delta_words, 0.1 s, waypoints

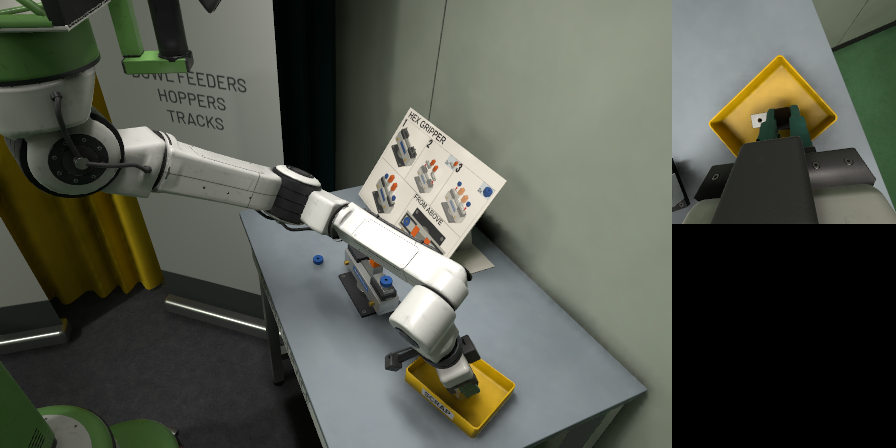R 242 704 453, 50 86 9, 17 0 -99, 19. Base. Camera 760, 1 61 79, 100 -1 0

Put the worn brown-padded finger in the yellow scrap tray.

R left 1 tipaway 0 open 16 B500500500
